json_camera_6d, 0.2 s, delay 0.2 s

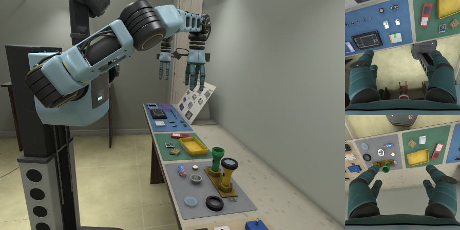R 85 -121 789, -5 95 31, -10 -31 95, 95, tips 19 -55 131, 19 56 132, -19 56 132, -19 -56 132. L -49 -228 1154, -7 95 31, 2 31 -95, 112, tips 19 66 131, 19 -66 131, -19 -66 131, -19 66 131. Base. Camera 467, 7 -95 -31
{"right": {"position": [0.085, -0.121, 0.789], "rotation": [-0.994, -0.020, -0.108, -0.096, -0.311, 0.945], "gripper": 0.095, "thumb": [0.019, -0.055, 0.131], "index": [0.019, 0.056, 0.132], "middle": [-0.019, 0.056, 0.132], "ring": [-0.019, -0.056, 0.132]}, "left": {"position": [-0.049, -0.228, 1.154], "rotation": [0.997, 0.065, 0.039, 0.017, 0.308, -0.951], "gripper": 0.112, "thumb": [0.019, 0.066, 0.131], "index": [0.019, -0.066, 0.131], "middle": [-0.019, -0.066, 0.131], "ring": [-0.019, 0.066, 0.131]}, "base": [0.000, 0.000, 0.000]}

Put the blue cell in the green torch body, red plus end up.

{"right": {"position": [0.077, -0.070, 0.774], "rotation": [-0.917, 0.155, -0.367, -0.398, -0.308, 0.864], "gripper": 0.061, "thumb": [0.019, -0.036, 0.131], "index": [0.019, 0.038, 0.131], "middle": [-0.019, 0.038, 0.131], "ring": [-0.019, -0.038, 0.131]}, "left": {"position": [-0.049, -0.228, 1.153], "rotation": [0.997, 0.064, 0.039, 0.017, 0.310, -0.951], "gripper": 0.112, "thumb": [0.019, 0.066, 0.131], "index": [0.019, -0.066, 0.131], "middle": [-0.019, -0.066, 0.131], "ring": [-0.019, 0.066, 0.131]}, "base": [0.000, 0.000, 0.000]}
